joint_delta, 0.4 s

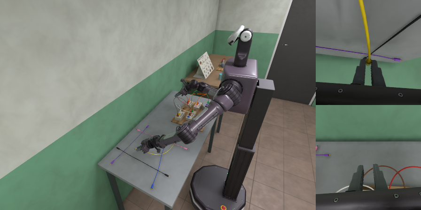R joints -13 3 6 119 -13 -59 11, 530 -249 254, 73 0 -68, 0 -100 0, 19. L joints 46 43 -96 64 11 -27 -86, 637 329 67, 78 11 -61, -13 99 1, 11. Torso joints 910. Base. Camera 71 1093 1095, 37 -75 -56, -91 -42 -4

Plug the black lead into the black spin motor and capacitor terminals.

R500500500500499500500500 L492442489393508582489495 B500500500
